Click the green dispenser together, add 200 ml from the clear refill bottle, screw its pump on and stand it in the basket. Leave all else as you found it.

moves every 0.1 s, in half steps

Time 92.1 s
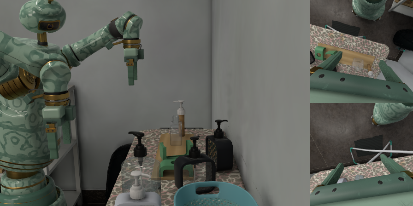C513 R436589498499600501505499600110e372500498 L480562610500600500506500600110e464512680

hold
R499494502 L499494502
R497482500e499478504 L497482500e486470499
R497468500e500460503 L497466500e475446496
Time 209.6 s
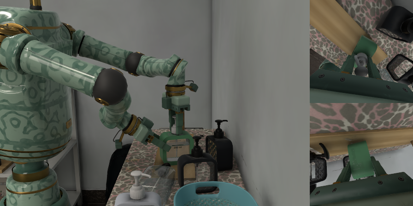C513 R511609560580557518478500598053e473543487 L518598561499600500534501406034e484546625

L501502498500614497500
L501500498498614499500
L501500498498614499500
L501502498498608499500
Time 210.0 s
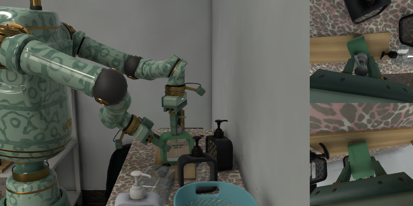C513 R511609560580557517479500598053e473543486 L518598561500600501454501411034e483549623

L501502498498584499500
L501500498498556499500
L500500497498530499500
L500500497498514499500
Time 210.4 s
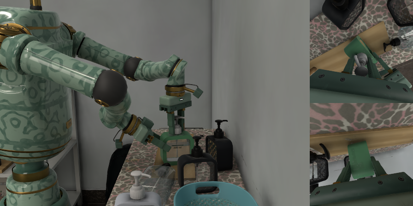C513 R512609559581557515482500598053e473544487 L518598561500600500428500430034e482550623

hold
hold
hold
hold
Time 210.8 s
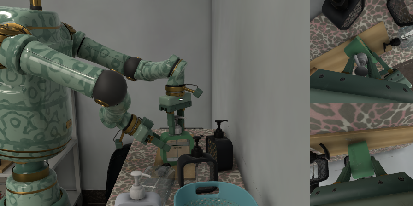C513 R512609559581557515482500598053e473544487 L518598561500600500428500431034e482550623

hold
hold
L498500499500494500500
R495500503500492500534 L498500499500482500536
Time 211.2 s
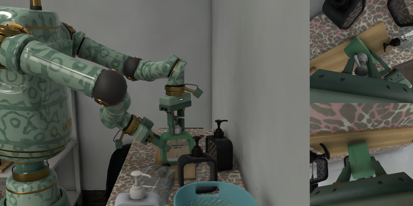C513 R511609559580557517480500598053e473543487 L518598561500600500430500428034e482550623

L500500500500484500500
L500500500
hold
R497494498 L498496499
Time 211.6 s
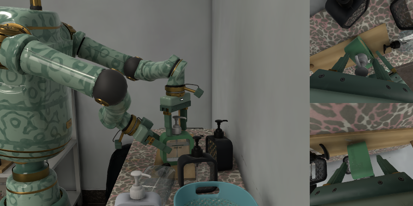C513 R511609560580557518478500598087e473543486 L518598561500600500434500425070e482550623

R485478496 L498474499
R469460494 L498448499
R456442491499500502500e499482479 L497422500
R453434488498500503500e502474478 L498410503
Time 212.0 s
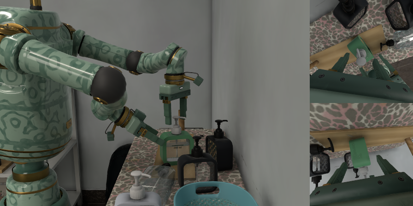C513 R504600558579558518478500598087e472541483 L518586561501600500434501425070e485544624

R469440494497498510500e505462484 L499412517
R488454498495498519500e510452490 L501428534499498502500
R509464505492496527500 L505454565
R521472509490496533500 L506478592
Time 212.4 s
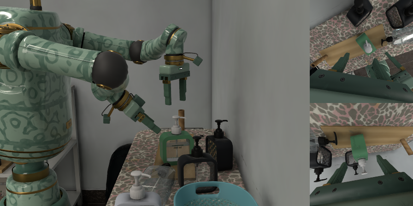C513 R503591558569570517476501597087e474531480 L519573571501600499435500424070e487535632

R525476510490496535500 L508492606
R525476510490494535478 L507496607
R527474508490494535500 L506494605
R525472507490496535500 L506494605e472504577
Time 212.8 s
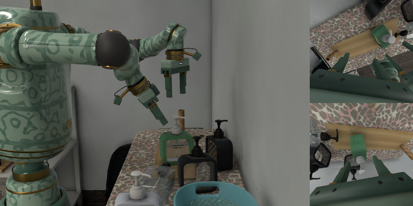C513 R508586559548587512473502596065e476519483 L521571593501600499435500424070e484534651

R525472507490496535500 L508494603
R525474507490496535500 L505496596
R525474507490496535500 L504496575
R523474506491496534500 L503498554
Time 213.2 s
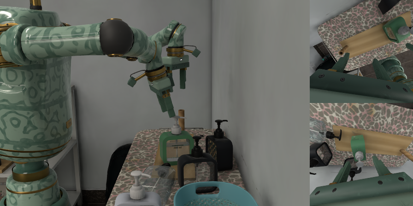C513 R514580561524597506470502595065e478513489 L522571611500600499435500424070e478535664

R522474505491496534500 L502498530
R520476503492496532500
R518480504493496525500
R512486504494498518500
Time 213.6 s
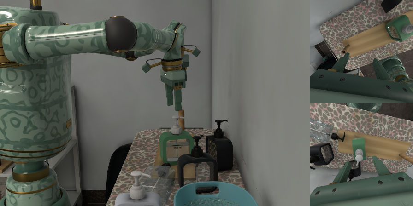C513 R518576562503600501468500595065e479511498 L522571613500600500435500424070e477535667

hold
R500496500500500503500
hold
hold
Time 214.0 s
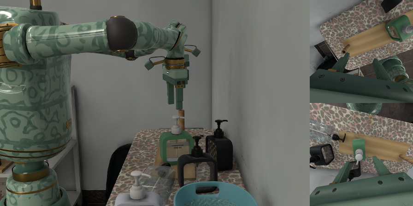C513 R518575562500600501467499595065e480511501 L522570613500600500435500424070e477535667

R501518496498502499500
R502538488498504499500
R502558488500506500500
R502568491
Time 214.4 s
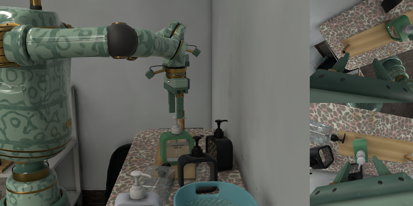C513 R519584560500600500470500595065e480515500 L522570613500600500435500424070e477535667

R500566497
R500554500
R500542500
R498534499
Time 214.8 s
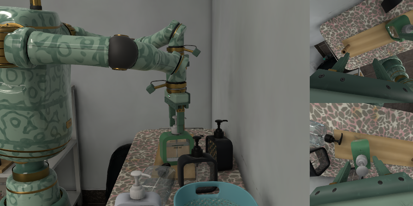C513 R519595560500600500470500595065e480523501 L522570613500600500435500424070e477535667

R498520499
hold
hold
R497498500500500500460
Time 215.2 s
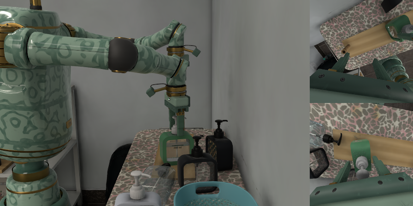C513 R519597560500600500470500595065e480524501 L522570613500600500435500424070e477535667

R499498502500500500460
R500500500500500500460
hold
R498496499
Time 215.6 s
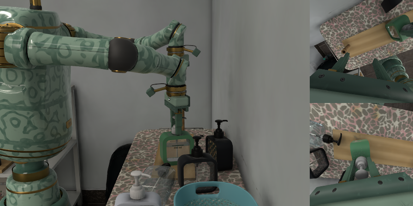C513 R519597560500600500470500595033e479524501 L522570613500600500435500424070e477535667

R498474499
R500444500
R500414500500498500500
R497396500500494500500
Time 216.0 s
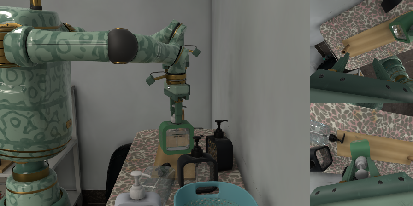C513 R519585560500600500469500595033e480519500 L522570613500600500435500424070e477535666

R499386502501488498500
R498386499500484500500
R501392493500484500500
R501400486500484500500
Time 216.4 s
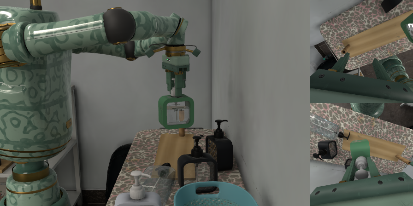C513 R519562559500600500459500591033e479506498 L522571613500600500435500424070e477535666

R501416470500484500500
R502432453500484500500
R505454433500484497500
R507470417500484497500
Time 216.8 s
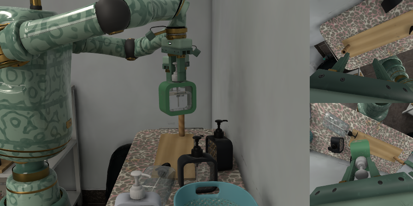C513 R520550548501600500449500586033e476499491 L522571613500600500435500424070e477535666

R507484401500484500500
R508492394500484500500
R509498389500486500500
R507498388498486499500
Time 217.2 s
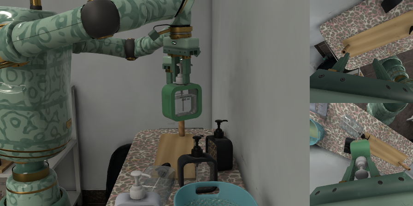C513 R522549525500600501440500580033e471501475 L522571613500600500435500424070e477535667

R507498388498484499500
R509498389498484499500
R509498389500486500500
R507498391500486500500
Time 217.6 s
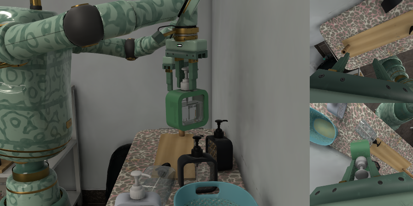C513 R524549502500600501431499572033e465504462 L522571613500600500435500424070e477535667

R507498391498484499500
R507496391498484499500
R509498389498484499500
R509498389498486499500
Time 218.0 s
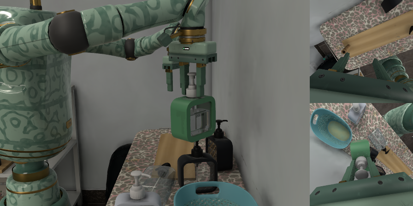C513 R526549478500600501422500563033e459507454 L522571613500600500435500424070e477535667

R507498391498486499500
R507498391498486499500
R506500393498484499500
R508504397498484499500
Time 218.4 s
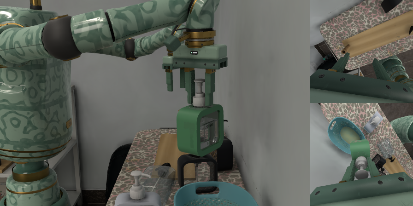C513 R527549455500600501416499554033e456510451 L522570613500600500435500424070e477535667

R506516408498484499500
R506530425498486499500
R504548447496486499500
R503558464496486499500
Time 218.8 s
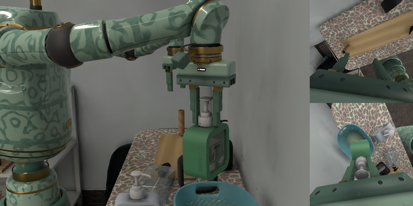C513 R528557441500600500410500544033e457514451 L522571613500600500435500424070e477535667

R502556481498488499500
R501546493501492498500
R500526500
hold
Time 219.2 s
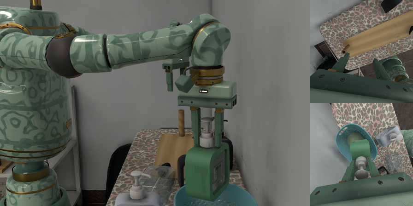C513 R528566439500600501408500540033e457519451 L522571613500600500435500424070e477535667

R499496502
hold
hold
R500520500
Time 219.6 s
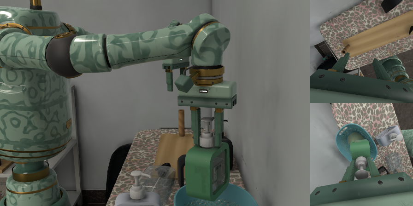C513 R528566439500600501408500540033e457519451 L522570613500600500435500424070e477535667

R501544498
R501570498
R501582496e503532505
R501588496e505534509
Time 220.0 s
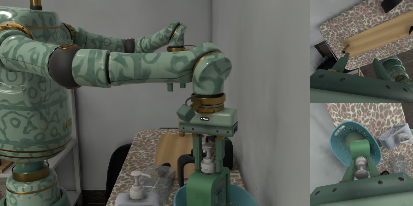C513 R529582438500600501408500540033e457525452 L522571613500600500435500424070e477535667

R501582496e509534515
R500568497
R498550499
R499538502
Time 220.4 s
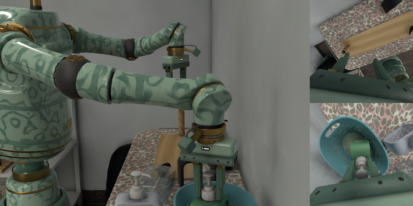C513 R529596438500600501408500540033e459531455 L522570613500600500435500424070e477535667

R500532500497500500532
R499520502
hold
hold
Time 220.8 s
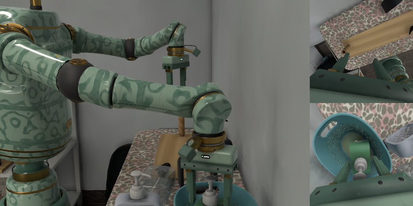C513 R529600438500600500408500540065e460533457 L522571613500600500435500424070e477535667

hold
hold
R500472500
R500444500
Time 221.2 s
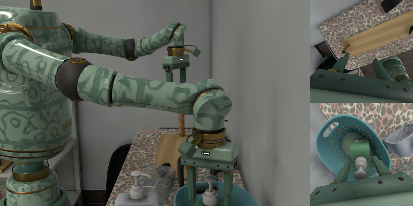C513 R529596438500600500408500540065e460533456 L522571613500600500435500424070e477535667

R500418500
R498406503
R495404509
R493416522497500500500e489460481
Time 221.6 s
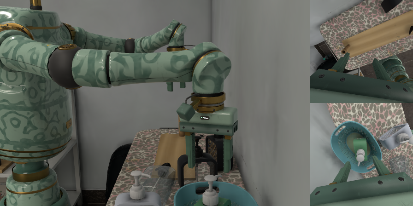C513 R529577439500600499408501540065e457525452 L522571613500600500435500424070e477535667

R487448548492498501500e483474479
R480480576488498503500e484486482
R477502594483498505500
R476512601483498505494
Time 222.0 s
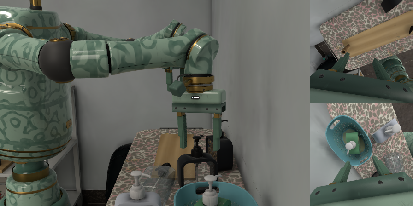C513 R525574455499599488408504538065e454521448 L522571613500600500435500424070e477535667

R475514603483498505500
R472514603483498505500
R474514604483496505500
R474514604483496505500
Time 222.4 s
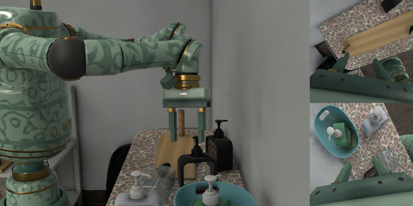C513 R520577476498597475407507536059e457520452 L522570613500600500435500424070e477535666

R474512604482498504500
R475512603481498505500
R475514603482498506500
R475512603483498505500
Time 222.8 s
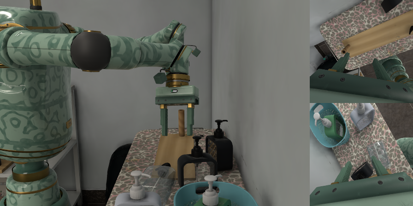C513 R515579497496592462406509533059e467518464 L522571613500600500435500424070e477535666

R473512601482498504500
R473514599482498504500
R475522593482498504500
R479530588482496504500
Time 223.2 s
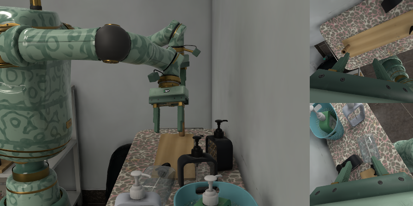C513 R510583517495586449405512530059e476516483 L522571613500600500435500424070e477535666

R480544576482496504500
R482556568483498502500
R484566556483498502500
R487572546484498500500
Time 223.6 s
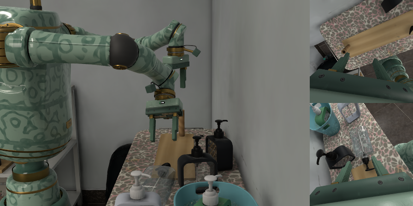C513 R507596531494578438405514527059e480522504 L522571613500600500435500424070e477535666

R490562533489498501500
R493546522492498501500
R497526510
hold
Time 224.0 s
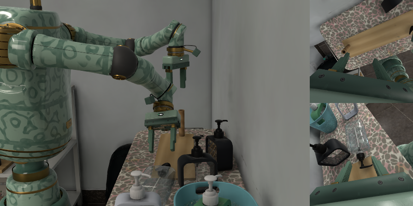C513 R506604535494574433404515525059e479531514 L522571613500600500435500424070e477535667

hold
hold
R502516488502498501496
R504534475502498504500
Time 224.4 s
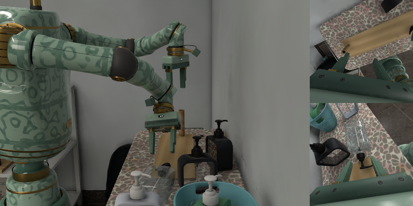C513 R507606533494575434404514524055e478532513 L522571613500600500435500424070e477535667

R505546468501498506500e491544480
R506548467501498506500
R502544468502498504500
R498536473
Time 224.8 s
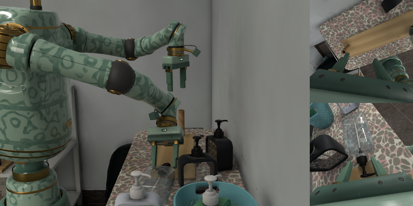C513 R508616527492575434403510523055e476540510 L522571613500600500435500424070e477535667

R497532478
R498526480
R497516488
hold
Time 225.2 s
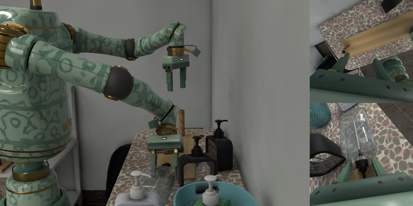C513 R507621523492575435403510523055e475544507 L522571613500600500435500424070e477535667

hold
R499498502500500500467
hold
hold
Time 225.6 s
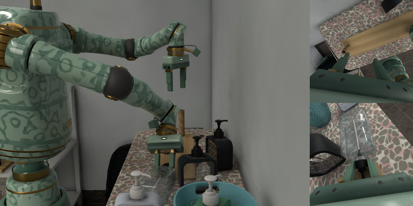C513 R507621523492575435403510523033e475544507 L522571613500600500435500424070e477535667

hold
R500496500
R498486499507500498500
R495472496517500495500
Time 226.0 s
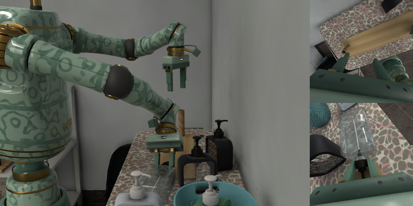C513 R507619523494578437403511523033e476543505 L522571613500600500435500424070e477535667

R496460492523500493500
R494452488528502494500
R494444485531504494500
R495442481532504492500
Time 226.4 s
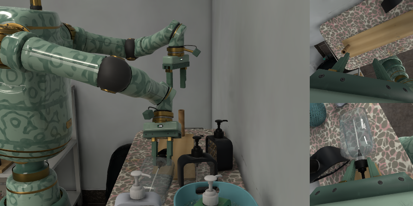C513 R506609521498590457404510527033e475535487 L522571613500600500435500424070e477535667

R496442476533502490500
R494446472535502492500
R495448468535504492500
R495450465533506490500
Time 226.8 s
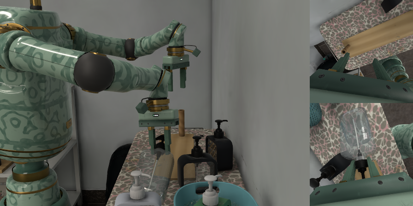C513 R505599515504598483406509532033e467530466 L522571613500600500435500424070e477535667

R494454462533506490500
R491458460533504490500
R491464457532504489500
R489466456532504489500
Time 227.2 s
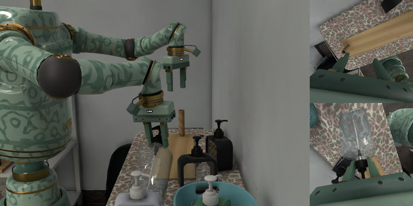C513 R503591507512599509407508537033e452529448 L522571613500600500435500424070e477535667

R488468454532504489500
R484472452533504490500
R483478451534504489500
R481480449533504488500
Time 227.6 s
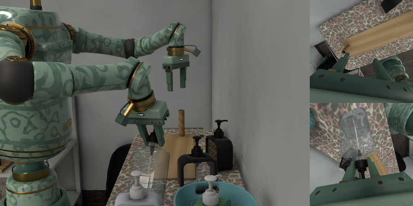C513 R500586497520592534409505541033e433529436 L522571613500600500435500424070e477535667

R479482450532504489500
R479486450532504489500
R480490451532502489500
R482494452529502490500
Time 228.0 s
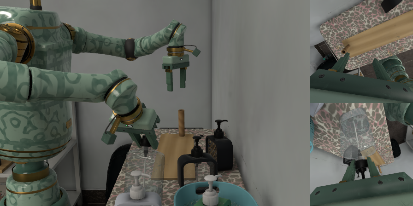C513 R496584487528578555410501544033e416526430 L522570613500600500435500424070e477535667

R484496459524502489500
R486500466520500491500
R488502473516500492500
R491504480511500496500
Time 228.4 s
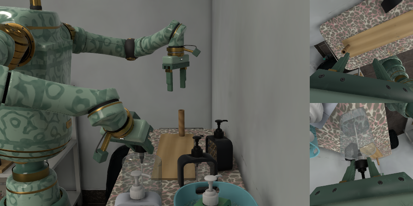C513 R493584480534567566411501545033e408523429 L522571613500600500435500424070e477535667

R494508488507500498500
R498512496
hold
hold
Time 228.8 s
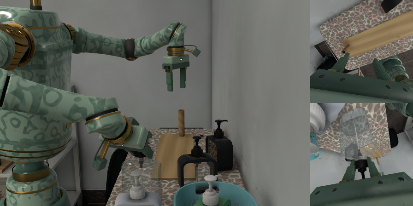C513 R493587480534565567411500545033e408524429 L522571613500600500435500424070e477535667

hold
R497500500
R500504500500500500533
hold
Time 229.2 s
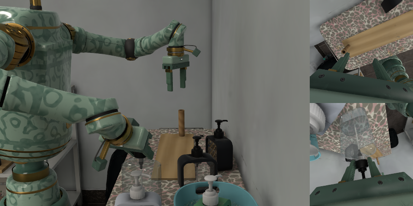C513 R493587480534565567411500545052e408524429 L522570613500600500435500424070e477535667

hold
R497500500
R497496498
R490478484
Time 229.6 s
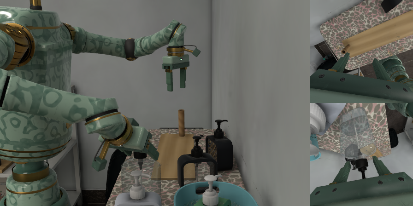C513 R493586479534566567411500545066e408524429 L522571613500600500435500424070e477535667

R482456468
R473434453
R473418448
R475406457
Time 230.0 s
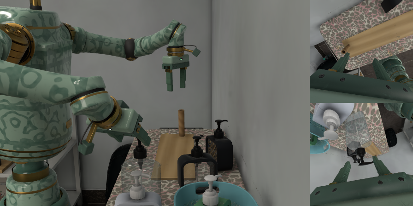C513 R488572469535565567411500546066e400517428 L522570613500600500435500424070e477535667

R477398471
R463408489
R443424501e439470510
R420444513500498500500
